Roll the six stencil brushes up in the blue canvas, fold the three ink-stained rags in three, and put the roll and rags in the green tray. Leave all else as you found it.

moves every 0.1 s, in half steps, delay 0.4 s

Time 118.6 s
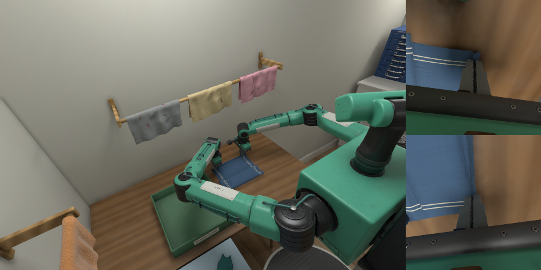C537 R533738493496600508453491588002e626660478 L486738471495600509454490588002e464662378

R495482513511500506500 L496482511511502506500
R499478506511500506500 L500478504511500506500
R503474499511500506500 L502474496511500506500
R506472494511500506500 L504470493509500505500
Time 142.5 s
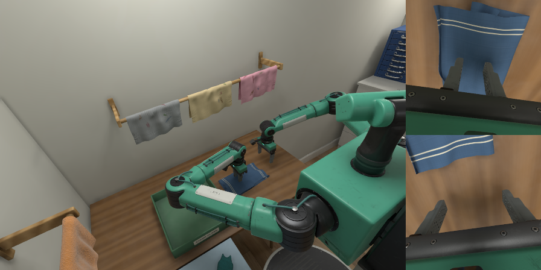C537 R566728472500600500453500588091e656649484 L519727435500600500453500588033e457657369

R487500436500500500493 L496510452
R489504444 L498512467
R494508453500500500493 L499514481
R496512466 L503514490
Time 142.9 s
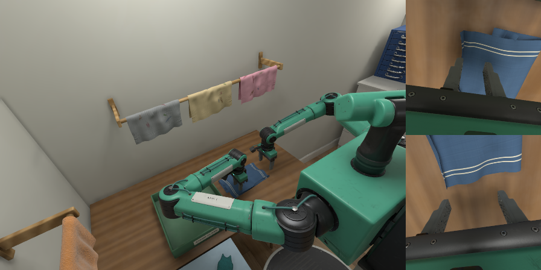C537 R564728458500600500453500588077e651650484 L517728422500600501453499588033e453657359

R495514477499500502493 L502510496
R497510485 L503504499
R500508491500500500493
hold
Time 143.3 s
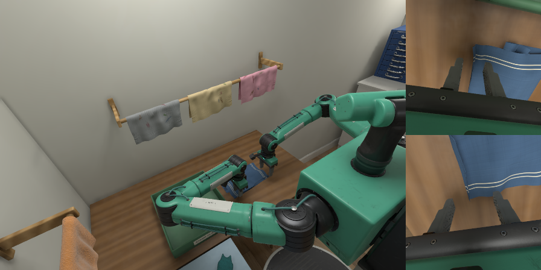C537 R561730446500600501453500588063e644651483 L516731416500600500453500588033e451658353

R501500498500500500493
hold
R501498498500500500492
hold
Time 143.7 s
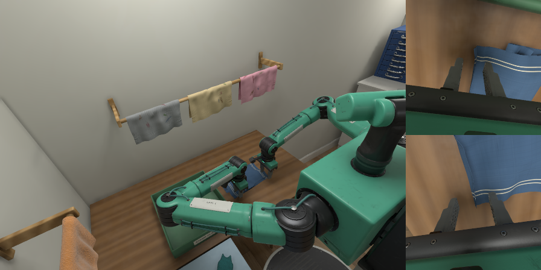C537 R560732444500600500453500588049e641653482 L516733416500600500453500588033e451659353

hold
hold
R504500500
L502498501
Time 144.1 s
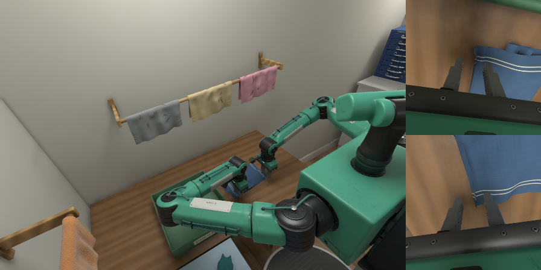C537 R560732443500600500453500588034e641653482 L516732416500600500453500588033e451659353

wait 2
R500502500500500500497 L501502498
R500506500500500500494 L501506498500500500495
R498510499 L502510501
R498516499500500500496 L502514501500500500496
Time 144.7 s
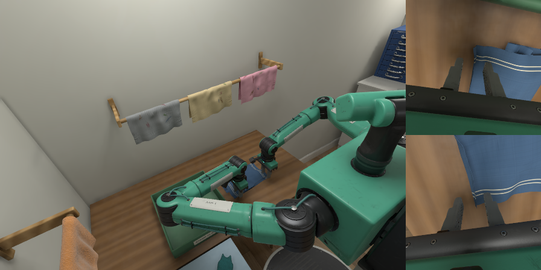C537 R560733444500600500453500588034e641654482 L516732416500600500453500588033e451659353

R500518500 L502518501
R500516500 L500518500
R500514500 L500514500
R501512498 L501512498
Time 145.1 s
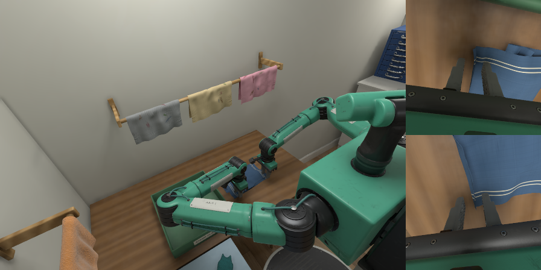C537 R560735444500600500453500588024e641655482 L516734416500600500453500588025e451660353

R501508498 L503510499
R501506498 L503508499
R503506499 L503504499
R503504499 L503502499
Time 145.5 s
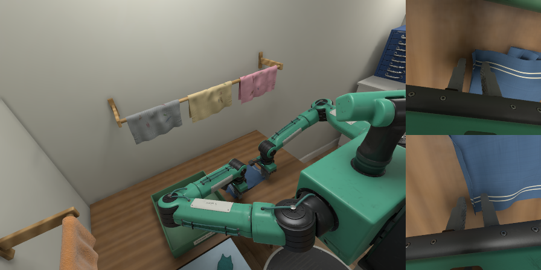C537 R560739444500600500453500588024e640657482 L516738416500600500453500588025e452662353

hold
L501500498
hold
hold
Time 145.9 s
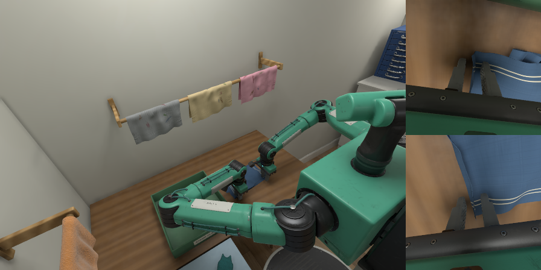C537 R560740444500600500453500588024e640658482 L516740416500600500453500588025e452663353

hold
R500500500
R500502500 L503500499
R503502499 L503502499
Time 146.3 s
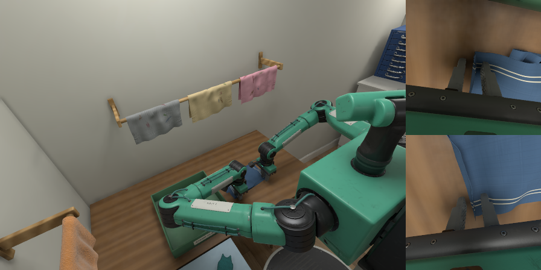C537 R560741444500600500453500588024e640658482 L516740416500600500453500588025e452663353

R503502499500500500493 L501502498500500500493
hold
R503504499500500500497 L501504498500500500494
hold
R504502497500500500495 L501502498500500500493
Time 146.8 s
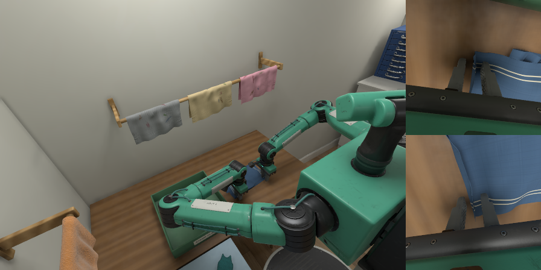C537 R559741444500600500453500588017e640659482 L516740416500600500453500588022e452663353

hold
R501502498 L504502497498500499497
hold
L501502498500500500506
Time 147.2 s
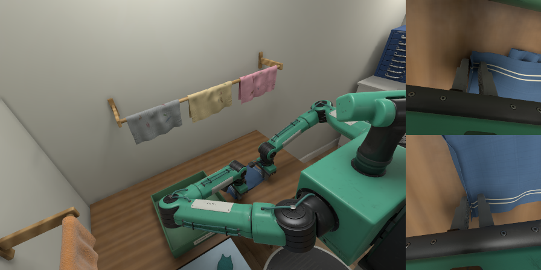C537 R559741444500600501453499588008e640659482 L516740416500600501453499588009e452663353

hold
hold
hold
L501504498
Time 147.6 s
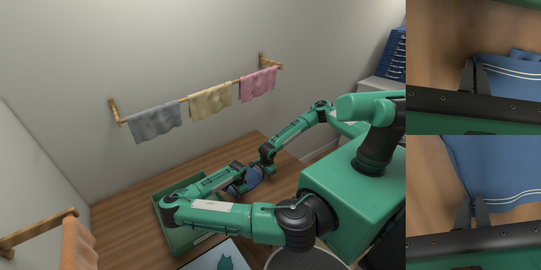C537 R559741444500600501453499588008e640659482 L516740416500600500453500588004e452663353

hold
L501502498
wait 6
L501504498
hold
R503504499 L501502498
hold
R501502498
hold
L501504498
hold
L501502498
hold
hold
hold
hold
L501504498
hold
L501502498
R503504499
hold
R503502499
L501504498
hold
L501502498
hold
hold
hold
L501504498
R501504498
L501502498
R503502499
hold
hold
L501504498
hold
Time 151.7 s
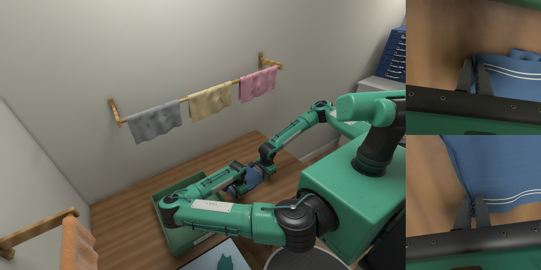C537 R559741444500600501453499588008e640659482 L516740416500600501453500588007e452663353

R501504498500500500497 L501502498500500500497
hold
R503502499498500499497 L501502498498500499497
L501504498
hold
R503504499500500500504 L501502498499500502504
hold
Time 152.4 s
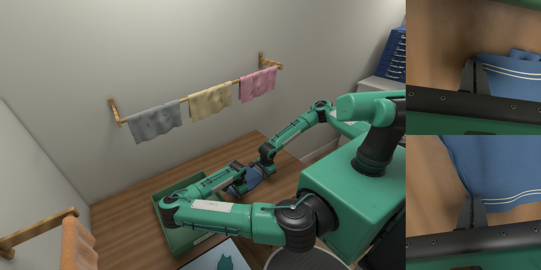C537 R559741444500600501453499588002e640659482 L516740416500600501453500588002e452663353

R503502499
hold
hold
R503498499502500501500 L501498498502500501500
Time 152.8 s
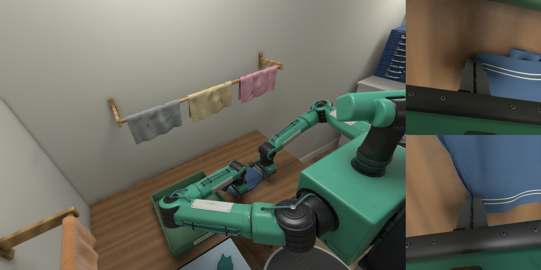C537 R559741444500600500453500588002e640659482 L516740416500600500453500588002e452663354

R503492499504500502500 L501492498504500502500
R500482500505500503500 L502482501507500504500
R500474500507500504500 L501474503509500505500
R501470503509500505500 L498470504509500505500
R500470504511500506500 L497468505511500506500
R497468505511500506500 L495468509511500506500
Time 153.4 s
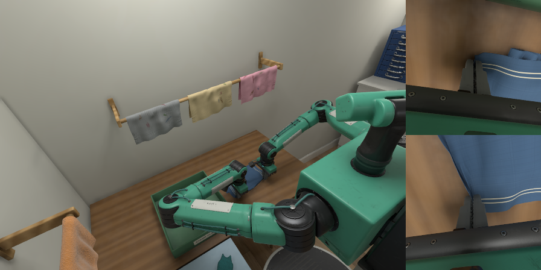C537 R559739444499600502453497588002e640658482 L516739417499600503453497588002e452663353

R497468505511500506500 L495468509511500506500
R499470506512500507500 L498468508511500506500
R499470506512500507500 L498468508511500506500
R495468509511500506500 L496468511509500505500
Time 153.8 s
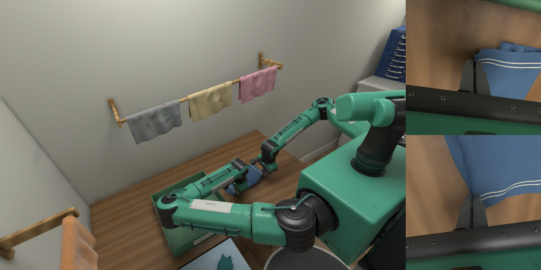C537 R559733445495599510454489588002e641654482 L515732418495599510453488588002e451660351

R494470511509500505500 L493470512509500505500
R495472513509500505500 L493472512509500505500
R495472513511500506500 L495472513509500505500
R495472513511500506500 L494472515509500505500
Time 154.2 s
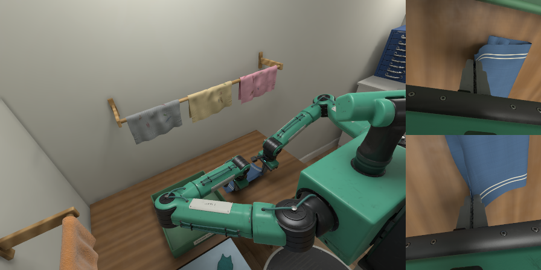C537 R558726447490598518454479587002e641649483 L514725420491598518454480587002e450657351

R492472514509500505500e500480500 L494472515509500505500
R491472516509500505500e498478499 L491472516509500505500e499484502
R493474517509500505500 L491472516509500505500
R492476519507500504500 L492474519507500504500
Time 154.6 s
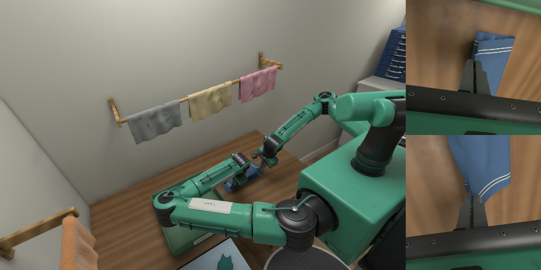C537 R556720450486596525455471585002e642646483 L512719424487596524455473585002e450655350

R491482520505500503500 L491476520507500504500
R489482524507500504500 L490478522507500504500
R489482524507500504500 L490482522505500503500
R489482524507500504500 L490482522505500503500
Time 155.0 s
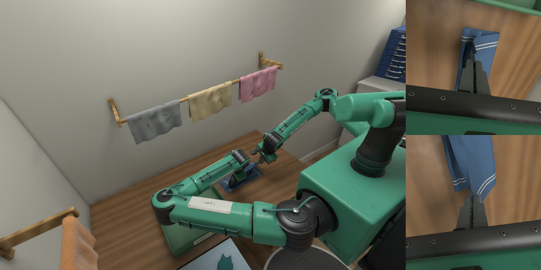C537 R554714454483594531456465583002e642641483 L510714428484594530456466583002e450652350

R489484524505500503500 L489480524505500503500
R488486523505500503500 L489480524505500503500
R488488523505500503500 L489484524505500503500
R489492524504500502500 L489486524505500503500
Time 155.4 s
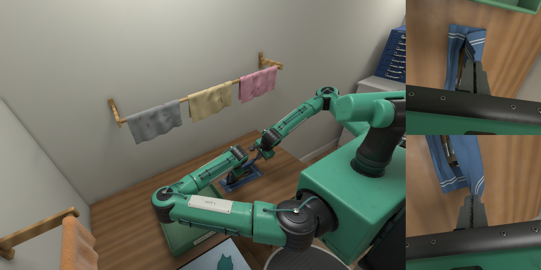C537 R551711460481592535457460581002e642640483 L507710433482592534457462582002e450650351

R488494526504500502500 L488488526505500503500
R487494527504500502500e494498499 L488490526
R488494526504500502500e494496499 L487492525504500502500
R489496524504500502500e498496499 L487494525
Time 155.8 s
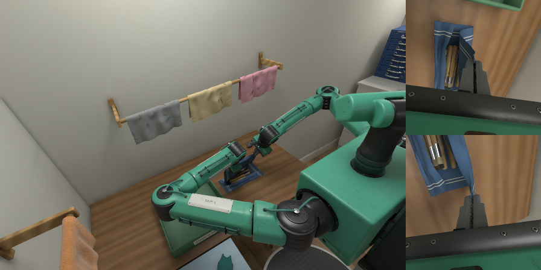C537 R548709465480590538458457580002e642639482 L504706439481591537457458580002e450649352

R489496521504500502500 L487494525504500502500e505502512
R490494518 L488492526504500502500e503494511
R495494509 L489492524504500502500
R501498503502500501500 L493494517
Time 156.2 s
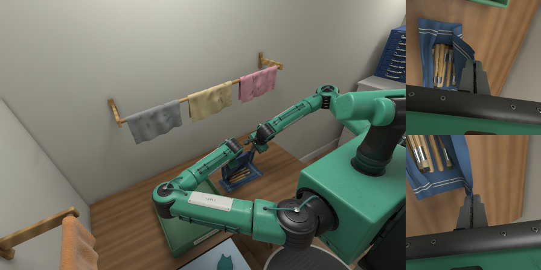C537 R545708471479589540458454579002e641638482 L501705444479590539458456579002e451649354

R502498501 L497494510502500501500
L500496504
L500498500502500501500
hold
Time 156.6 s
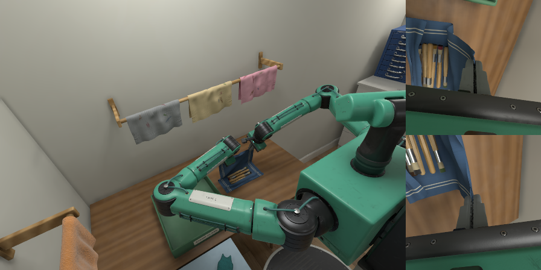C537 R543708474478589541459453578002e641637482 L499704449479589541458454578002e451648356

hold
hold
L503498499
hold
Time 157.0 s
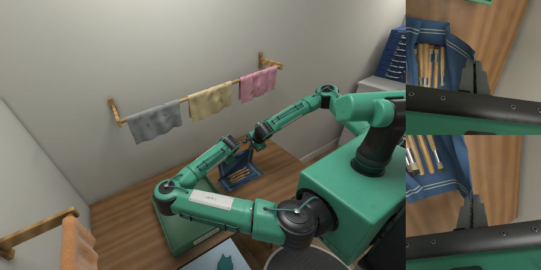C537 R544708474478588542459453578002e641637482 L498704450478588542459453578002e451648356

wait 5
R502496496 L504496497
R502492496 L504494497
R503488495 L503490495
R505486496 L504486493
R506486494 L506486494
R506486494 L506486494499500502500
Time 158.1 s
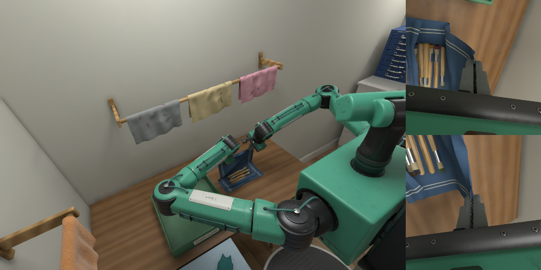C537 R544707474478588542459453578002e641637482 L498703450478588542459453578002e451648356

R504484493 L507486492
R504484493 L507484492
R505486491 L505486491
R508486490 L506486489
